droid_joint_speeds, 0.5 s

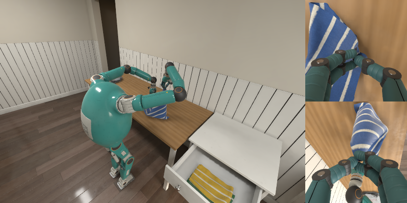R joints 98 72 -60 104 106 -85 -111, 467 -172 1168, 25 28 -93, -96 21 -19, 0, tips 0 -5 144, 12 5 146, -12 3 145. L joints 106 29 -107 66 -65 66 46, 545 50 915, 1 -1 -100, 100 -7 1, 0, tips 0 5 143, 12 -7 145, -12 -7 145. Torso joints 487. Base. Camera -396 -827 1666, 62 58 -52, 70 -71 5

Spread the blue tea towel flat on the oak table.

[0.02, 0.03, 0.02, 0.00, 0.02, -0.04, 0.01, 1.00, 0.000, 0.000, 0.000, 0.000, 0.000, 0.000, 0.000, 0.000, 0.000, 0.21, 0.29, -0.01, 0.37, 0.00, 0.02, 0.30, 1.00, 0.000, 0.000, 0.000, 0.000, 0.000, 0.000, 0.000, 0.002, 0.000, 0.000, 0.000, 0.000, 0.000]
